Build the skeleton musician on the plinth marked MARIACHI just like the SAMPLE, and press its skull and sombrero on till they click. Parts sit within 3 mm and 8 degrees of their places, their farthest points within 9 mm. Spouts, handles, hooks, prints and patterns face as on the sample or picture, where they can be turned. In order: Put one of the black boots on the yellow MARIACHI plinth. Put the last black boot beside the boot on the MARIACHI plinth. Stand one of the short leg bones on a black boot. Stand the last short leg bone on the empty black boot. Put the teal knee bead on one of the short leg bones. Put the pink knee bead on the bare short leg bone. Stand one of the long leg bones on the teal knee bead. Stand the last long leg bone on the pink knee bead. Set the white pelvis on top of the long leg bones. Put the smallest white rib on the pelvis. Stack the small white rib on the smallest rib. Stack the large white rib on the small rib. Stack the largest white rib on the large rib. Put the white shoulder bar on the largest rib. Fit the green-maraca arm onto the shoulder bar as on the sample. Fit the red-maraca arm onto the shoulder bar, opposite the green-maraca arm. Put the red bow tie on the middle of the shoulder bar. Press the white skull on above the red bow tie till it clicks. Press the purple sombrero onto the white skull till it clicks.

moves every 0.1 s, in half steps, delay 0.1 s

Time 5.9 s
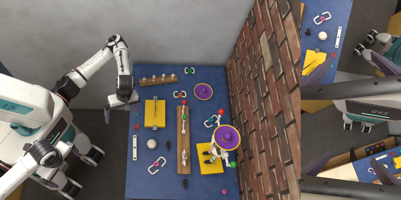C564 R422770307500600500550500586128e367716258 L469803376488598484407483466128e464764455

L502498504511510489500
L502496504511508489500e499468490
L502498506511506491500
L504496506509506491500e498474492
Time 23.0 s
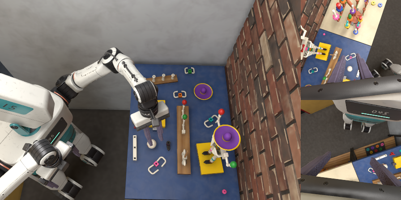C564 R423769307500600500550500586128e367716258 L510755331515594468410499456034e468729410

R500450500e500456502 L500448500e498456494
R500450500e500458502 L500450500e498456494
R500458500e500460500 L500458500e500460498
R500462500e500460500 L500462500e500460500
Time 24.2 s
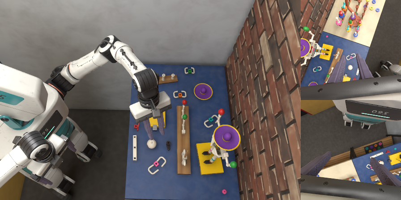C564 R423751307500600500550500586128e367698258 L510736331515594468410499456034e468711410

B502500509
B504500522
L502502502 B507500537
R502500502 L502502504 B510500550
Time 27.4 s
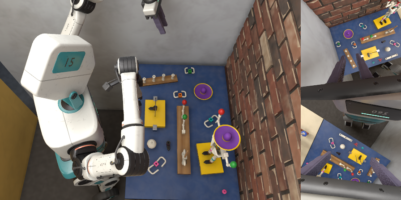C564 R486751373500600500463500593128e490698299 L520736456534594493480500402034e433711471

R542492493498498506500
R564512492496498508500
R573540490496498508500e536530500
R571566488496496508500e538536496
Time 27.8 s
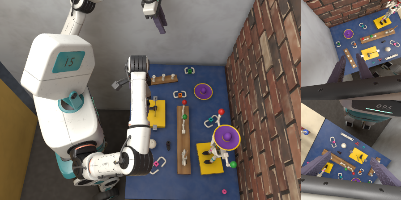C564 R496751371495600498462500592128e496702299 L520736456534594493480500402034e433711472

R563580486495496510500e542542495
R555586487495496510500e542544499
R551590489495494510500e538546500
R547594489495494510460e536548504
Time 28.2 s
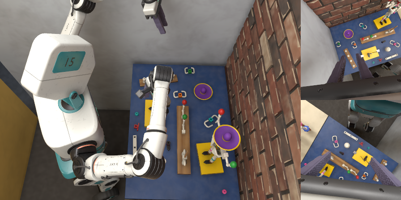C564 R508766369488599495459500591128e503710299 L520736456534594493480500402034e433711472

R543594487495496510460e535548508
R539596490495496510460e533548510
R535596490495494510500e531550514
R534598492495494510460e529552518
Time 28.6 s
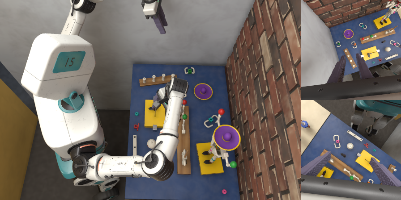C564 R518787366480597490456500590126e511720301 L520736456534594493480500402034e433711472

R532600492495494510460e525552522 L500500500
R528600492495494510460e524554525
R522600493494494508468e522554527
R520602493494494508500e520558529
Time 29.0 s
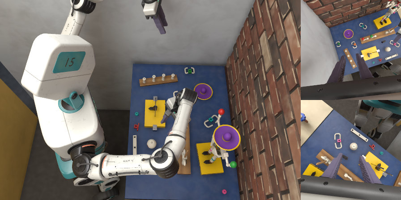C564 R525812364471594484451500587036e518735307 L520736456534594493480500402034e433711471

R518604495494492508500e516560533
R516604495494494508500
R510602497494494506500
R508600496496494506500
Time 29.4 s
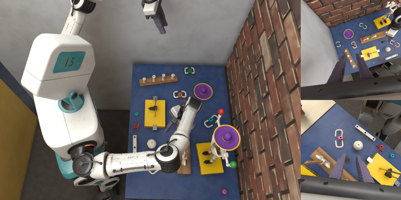C564 R528832363465591479447500585034e521746313 L520736456534594493480500402034e433711471

R504588498496494504500
R502572500498496502500
R502548500
R502530498500500500500
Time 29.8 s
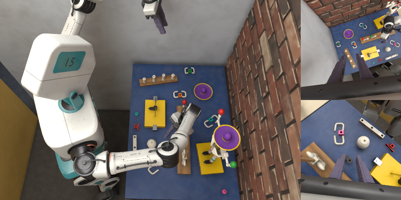C564 R529852362462589474444500583034e521761320 L520736456534594493480500402034e433711471

R500514500
hold
hold
hold
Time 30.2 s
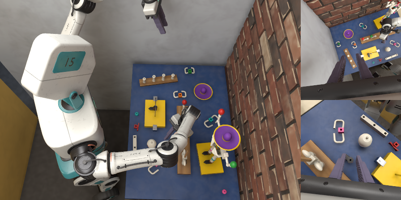C564 R529855362462589474444500583034e521762321 L520736456534594493480500402034e433711471

R500510500
R500522502
R500532502e497514512
R500534500
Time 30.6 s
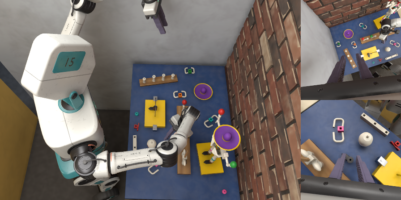C564 R529858363462589474444500583034e521764322 L520736456534594493480500402034e433711471

R500528500
R500518500
hold
R500502500
